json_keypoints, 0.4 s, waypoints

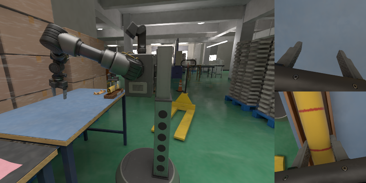R 423 -335 883, 0 12 -99, 100 3 0, 43. L 613 200 922, 20 -12 -97, -98 2 -20, 78. Base. Camera -108 932 1156, 20 -95 -23, -98 -20 -1
{"right": {"points": [423.2, -349.4, 1002.0, 392.0, -335.6, 882.8, 454.7, -333.9, 883.1]}, "left": {"points": [589.8, 214.6, 1039.0, 565.0, 200.7, 912.4, 661.4, 199.1, 932.0]}, "base": [0.0, 0.0, 0.000]}

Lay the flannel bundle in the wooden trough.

{"right": {"points": [415.5, -355.6, 954.9, 388.6, -342.2, 835.7, 441.9, -340.8, 835.7]}, "left": {"points": [590.4, 215.7, 1038.6, 565.6, 201.6, 912.1, 662.0, 200.1, 931.6]}}
